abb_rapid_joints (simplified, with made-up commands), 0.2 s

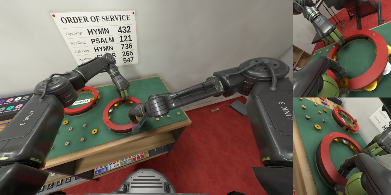R joints 101 21 -112 122 52 -48 66, 376 52 57, 4 0 -100, 59 80 2, 21, tips 15 29 124, 23 66 125, 6 64 125, -10 43 56, -22 42 51. L joints 87 19 -91 40 124 -102 -111, 544 156 72, -1 1 -100, 71 71 0, 20, tips 14 -28 124, 24 -63 124, 6 -64 124, -10 -43 55, -22 -42 51. Torso joints 345. Base. Head 0 46. Camera 105 0 515, 70 0 -72, 0 -100 0
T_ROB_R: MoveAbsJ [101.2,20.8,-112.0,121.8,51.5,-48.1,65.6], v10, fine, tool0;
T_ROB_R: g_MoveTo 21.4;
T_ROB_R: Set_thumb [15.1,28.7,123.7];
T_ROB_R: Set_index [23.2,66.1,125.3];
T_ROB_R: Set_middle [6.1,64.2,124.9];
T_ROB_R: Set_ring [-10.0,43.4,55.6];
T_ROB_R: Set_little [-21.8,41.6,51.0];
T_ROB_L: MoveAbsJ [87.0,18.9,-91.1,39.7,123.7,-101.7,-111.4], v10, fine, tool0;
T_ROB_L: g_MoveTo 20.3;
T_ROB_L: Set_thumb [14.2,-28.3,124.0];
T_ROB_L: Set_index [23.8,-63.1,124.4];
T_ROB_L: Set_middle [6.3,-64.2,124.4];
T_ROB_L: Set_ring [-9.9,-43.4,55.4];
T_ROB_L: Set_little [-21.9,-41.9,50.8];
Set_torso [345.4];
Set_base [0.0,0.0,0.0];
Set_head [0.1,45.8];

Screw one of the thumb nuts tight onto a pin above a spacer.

T_ROB_R: MoveAbsJ [101.3,20.8,-112.0,121.7,51.7,-47.9,65.3], v10, fine, tool0;
T_ROB_R: g_MoveTo 6.5;
T_ROB_R: Set_thumb [13.3,46.9,117.7];
T_ROB_R: Set_index [22.5,57.3,122.9];
T_ROB_R: Set_middle [5.5,56.1,121.7];
T_ROB_R: Set_ring [-10.1,43.7,55.4];
T_ROB_R: Set_little [-21.3,41.2,51.3];
T_ROB_L: MoveAbsJ [87.5,28.7,-91.7,55.1,125.9,-86.2,-89.7], v400, fine, tool0;
T_ROB_L: g_MoveTo 25.8;
T_ROB_L: Set_thumb [14.2,-25.3,124.0];
T_ROB_L: Set_index [23.8,-67.1,124.4];
T_ROB_L: Set_middle [6.3,-68.2,124.4];
T_ROB_L: Set_ring [-10.0,-43.7,55.2];
T_ROB_L: Set_little [-21.5,-41.9,50.8];
